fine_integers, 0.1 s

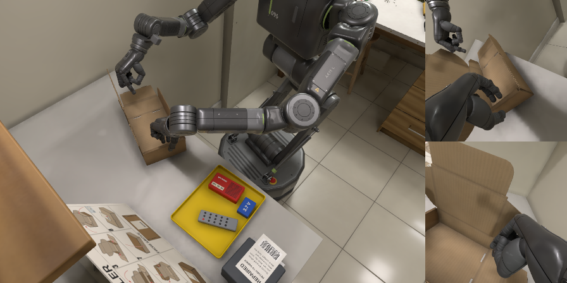R 604 -143 952, 13 37 -92, 99 -2 13, 0, tips 21 44 80, 17 48 124, 6 44 75, -10 40 66, -22 39 60. L 602 94 906, 22 3 -97, 10 99 6, 23, tips 15 -27 124, 24 -66 126, 6 -66 125, -10 -40 63, -22 -40 57. Base. Camera 786 615 1664, -33 -48 -81, -83 56 1
60398,-14305,95198,-20604,-20626,-5339,0,2102,4418,8047,1714,4813,12449,621,4403,7470,-1010,3972,6648,-2218,3871,5959,60160,9386,90642,1521,29140,676,2332,1485,-2731,12429,2373,-6555,12564,613,-6570,12477,-1002,-4031,6309,-2160,-3957,5674,0,0,0

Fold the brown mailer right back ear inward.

60257,-14302,95133,-20595,-20668,-5328,0,2099,4428,8053,1663,4816,12445,622,4410,7468,-1012,3972,6640,-2190,3889,5979,59048,9312,94125,346,29534,385,2248,1502,-2748,12435,2366,-6551,12568,648,-6530,12481,-1003,-4044,6453,-2069,-3899,5899,-1,8,0
